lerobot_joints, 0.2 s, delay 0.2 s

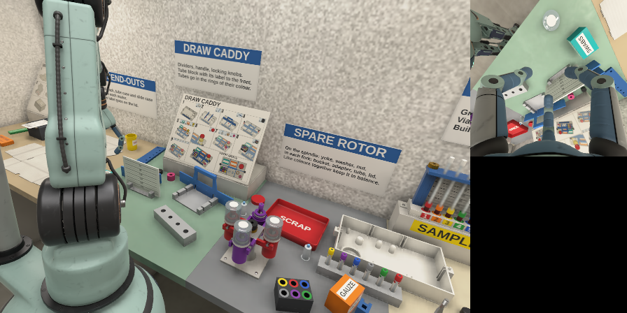R joints -51 14 112 -6 51 36, 275 333 1066, 1 0 -100, 95 32 1, 60, tips 0 -38 147, 33 19 146, -33 19 147. Torso joints 311. Base. Camera -231 -401 1474, 81 39 -44, 47 -88 8
{"j1.pos": -51.2, "j2.pos": 13.9, "j3.pos": 112.0, "j4.pos": -5.8, "j5.pos": 50.9, "j6.pos": 35.9, "grip.pos": 42, "thumb_x.pos": 0.0, "thumb_y.pos": -38.1, "thumb_z.pos": 146.7, "index_x.pos": 33.1, "index_y.pos": 18.6, "index_z.pos": 146.5, "middle_x.pos": -32.9, "middle_y.pos": 18.8, "middle_z.pos": 146.8, "t1.pos": 311.3, "forward.pos": 0.0, "left.pos": 0.0, "turn_left.pos": 0.0}

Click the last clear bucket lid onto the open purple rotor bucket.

{"j1.pos": -61.6, "j2.pos": 19.7, "j3.pos": 110.5, "j4.pos": -6.0, "j5.pos": 47.4, "j6.pos": 46.7, "grip.pos": 42, "thumb_x.pos": 0.0, "thumb_y.pos": -38.2, "thumb_z.pos": 146.7, "index_x.pos": 33.3, "index_y.pos": 18.6, "index_z.pos": 146.5, "middle_x.pos": -32.3, "middle_y.pos": 19.1, "middle_z.pos": 146.8, "t1.pos": 311.3, "forward.pos": 0.0, "left.pos": -0.1, "turn_left.pos": 0.0}
